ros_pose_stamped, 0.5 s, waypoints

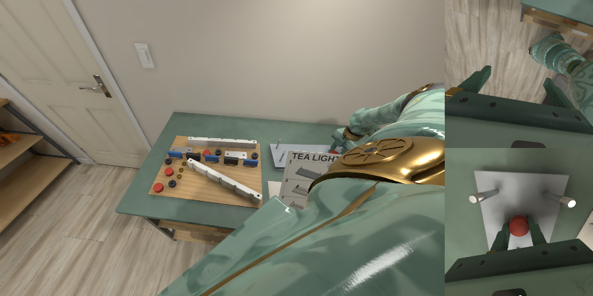R 132 -763 904, 0 -1 -100, -92 40 0, 37. L 344 291 1196, 0 0 -100, -70 -72 0, 110. Base. Head -37 49. Camera 99 -47 1467, 53 -40 -75, -60 -80 0
right_pose: {position: {x: 0.1321, y: -0.7629, z: 0.9038}, orientation: {x: 0.549, y: -0.836, z: 0.004, w: 0.003}}
right_gripper: {position: 0.0374}
left_pose: {position: {x: 0.3440, y: 0.2906, z: 1.1964}, orientation: {x: 0.926, y: -0.377, z: 0.000, w: 0.002}}
left_gripper: {position: 0.1100}
base: {forward: 0.0000, left: 0.0000, turn_left: 0.000}
head: {pan: -0.648, tilt: 0.849}

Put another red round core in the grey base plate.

right_pose: {position: {x: 0.1321, y: -0.7626, z: 0.9217}, orientation: {x: 0.549, y: -0.836, z: 0.002, w: 0.002}}
right_gripper: {position: 0.0524}
left_pose: {position: {x: 0.3444, y: 0.2907, z: 1.1965}, orientation: {x: 0.926, y: -0.378, z: 0.001, w: 0.000}}
base: {forward: -0.0003, left: -0.0003, turn_left: 0.000}
head: {pan: -0.647, tilt: 0.849}
